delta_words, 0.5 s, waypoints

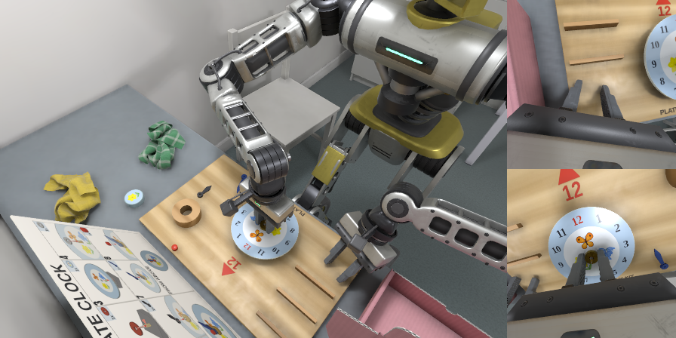R 22 625 361, 0 100 0, -70 0 71, 22. L 174 651 266, -42 88 -22, -46 0 89, 35. Base. Camera 1387, -1 77 64, 100 1 0

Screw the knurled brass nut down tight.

R near 1 cw 61 close 22 L down 3 tipaway 0 B500500500
